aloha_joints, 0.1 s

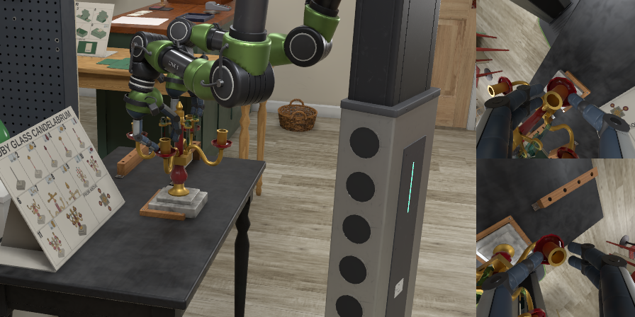R joints -12 11 85 17 -93 106, 521 -145 969, -4 -39 -92, -3 -92 39, 36, tips 0 -27 145, 12 26 146, -12 26 146. L joints -17 0 98 -12 -92 -109, 434 72 969, -23 -38 -90, 53 72 -44, 36, tips 0 27 145, 12 -26 146, -12 -26 147. Torso joints 822. Base. Camera -648 1371 1491, 52 -79 -32, -83 -56 3
[-0.303, 0.000, 1.714, -0.215, -1.600, -1.894, 0.29, 0.000, 0.027, 0.145, 0.012, -0.026, 0.146, -0.012, -0.026, 0.147, -0.216, 0.201, 1.476, 0.291, -1.618, 1.855, 0.29, 0.000, -0.027, 0.145, 0.012, 0.026, 0.146, -0.012, 0.026, 0.146, 0.822, 0.000, 0.000, 0.000]

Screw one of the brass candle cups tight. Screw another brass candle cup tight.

[-0.305, -0.053, 1.769, -0.220, -1.767, -1.268, 0.29, 0.000, 0.027, 0.145, 0.012, -0.026, 0.146, -0.012, -0.027, 0.147, -0.210, 0.142, 1.550, 0.290, -1.796, 1.228, 0.29, 0.000, -0.027, 0.145, 0.012, 0.026, 0.146, -0.012, 0.026, 0.146, 0.822, 0.000, 0.000, 0.000]
